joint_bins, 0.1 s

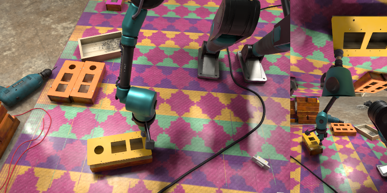R joints 78 37 -91 32 -80 29 -41, 426 -347 67, 2 0 -100, 50 -87 1, 0. Torso joints 6. Camera 761 -303 723, -60 -7 -80, -11 99 -1

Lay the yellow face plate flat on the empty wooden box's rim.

125 119 134 111 136 131 113 0 128
